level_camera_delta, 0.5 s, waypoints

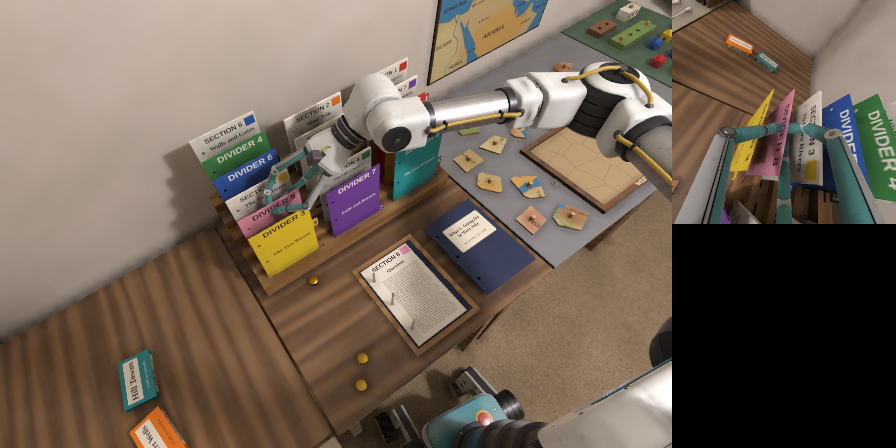R -180 612 445, -74 63 -24, -41 -13 90, 2, tips 0 -9 200, 5 3 201, -5 3 201. Base. Camera 1607, -7 84 54, 100 9 0

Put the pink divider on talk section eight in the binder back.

R501483500500500500528t500524491i475486485m528484485 B500500500
